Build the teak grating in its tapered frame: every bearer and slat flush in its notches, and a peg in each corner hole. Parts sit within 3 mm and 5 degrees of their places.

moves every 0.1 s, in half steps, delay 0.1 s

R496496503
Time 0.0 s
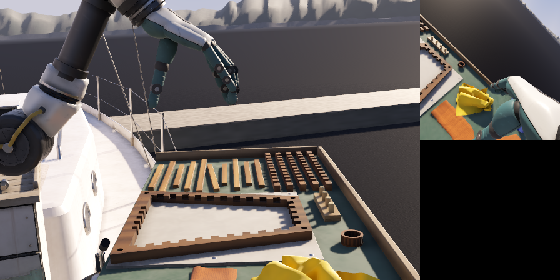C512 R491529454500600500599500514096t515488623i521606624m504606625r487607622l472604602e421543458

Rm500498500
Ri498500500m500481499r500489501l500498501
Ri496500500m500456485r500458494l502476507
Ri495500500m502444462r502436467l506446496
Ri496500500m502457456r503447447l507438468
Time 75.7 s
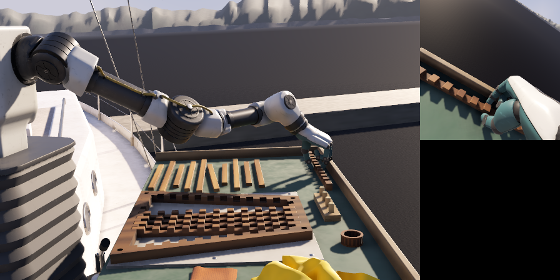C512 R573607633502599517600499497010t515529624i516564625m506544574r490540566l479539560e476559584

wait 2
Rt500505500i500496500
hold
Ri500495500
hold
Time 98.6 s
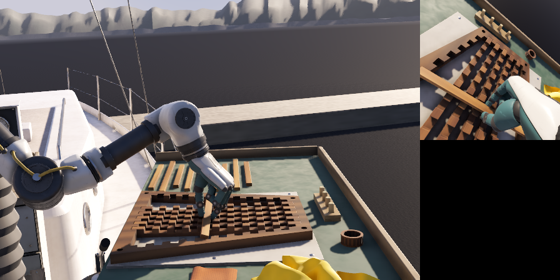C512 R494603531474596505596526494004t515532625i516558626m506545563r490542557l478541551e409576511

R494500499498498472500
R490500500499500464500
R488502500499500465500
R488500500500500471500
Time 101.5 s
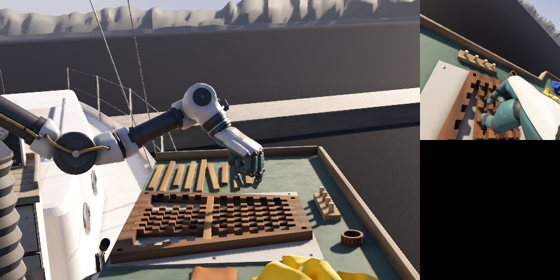C512 R517594553501600500592499461010t515529624i515564625m507544574r490540566l479540559e418569546

hold
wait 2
R496496503
hold
hold
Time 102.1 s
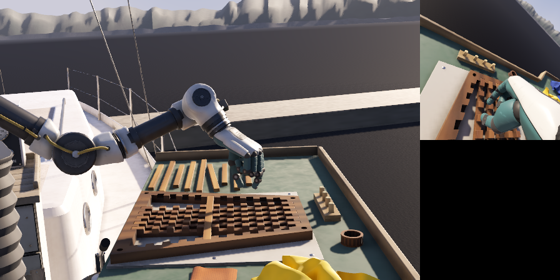C512 R517594553501600500592499462010t515529624i515564625m507544574r490540566l479540559e418569546

hold
B501500501
B503500509
B507500524
B511500542
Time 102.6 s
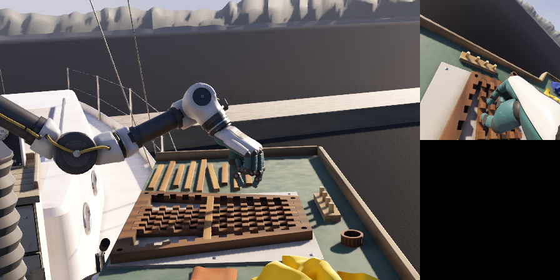C512 R518594559501600500593499464010t515529624i515564625m507544574r490540566l479540559e420569549

B515501557
B518501566
B519501569
B519501567
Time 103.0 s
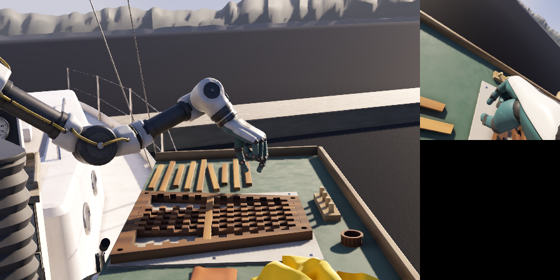C512 R523594597501600500598499481010t515529624i515564625m507544574r490540566l479540559e428569570

B516501560
B513501548
B508501533
B504500514
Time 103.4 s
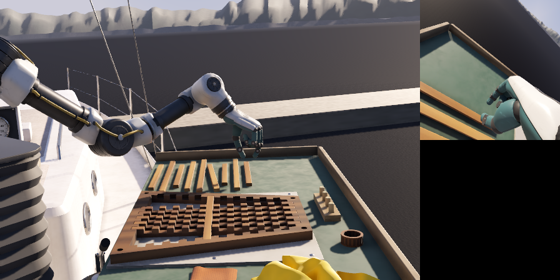C512 R522594628501600500600499496010t515529624i515564625m507544574r490540566l479540559e431569587

hold
hold
hold
hold
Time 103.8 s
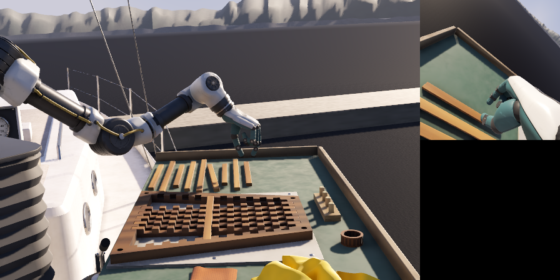C512 R522594628501600500600499496010t515529624i515564625m507544574r490540566l479540559e432569587

hold
R497516505
R497536507
R498558509500498500500
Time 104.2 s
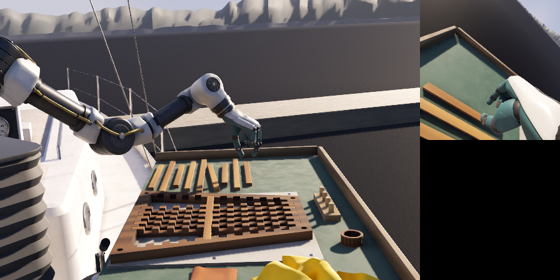C512 R522597629501600500600499496010t515529624i515564625m507544574r490540566l479540559e431570588

R498562511
R497552507
R496534503
R498516500
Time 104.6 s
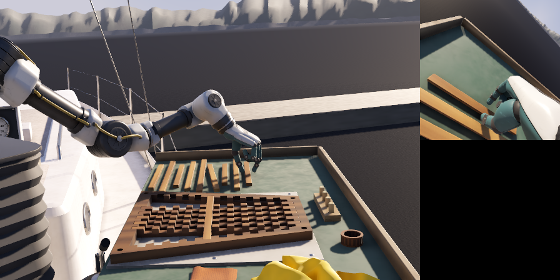C512 R522608631501600500600499497010t515529624i515564625m507544574r490540566l479540559e429571588

R500508500
hold
hold
hold
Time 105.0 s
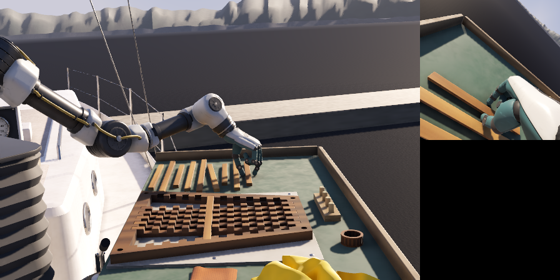C512 R522609631501600500600499497010t515529625i515564625m507544574r490540566l479540559e430571588

Rt500506500i500495500
hold
Ri500495500
Rt501508499i501495500
Rt501508499i501494500
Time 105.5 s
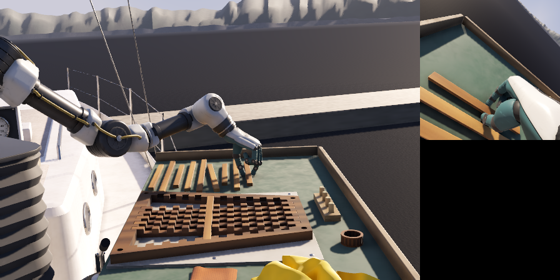C512 R522609631501600500600499497006t515530625i515560626m507544574r490540566l479540559e430571588

Rt501507498i501496499m500500499
Rt501510497i501493497m500500497r500500498l500500498
Rt501511497i501492497r500500497
Rt501513497i501491497m500500497l501500497
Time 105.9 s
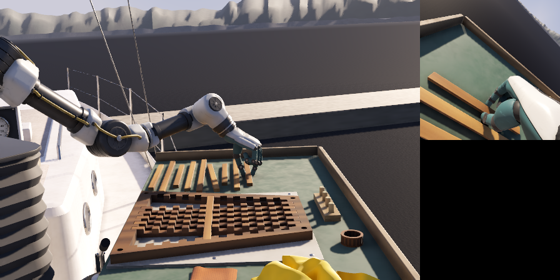C512 R522609631501600500600499497005t515531625i516558626m507544573r490540565l479540558e430571588

Rm500500497r500500497
Rm500500497r500500497l501501498
hold
Rm500500497r500500497l500500498
